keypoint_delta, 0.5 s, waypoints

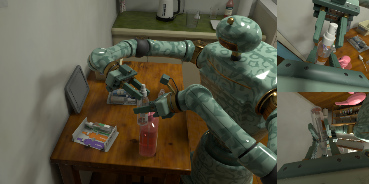R 20 505 654, 75 27 -60, 55 26 80, 38. L 15 557 640, -80 49 33, 50 26 82, 36. Base. Camera 1618, 1 60 80, 100 -1 0

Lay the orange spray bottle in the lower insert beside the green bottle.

R490572477526359540521360543 L500500501497498494502500501 B500500501
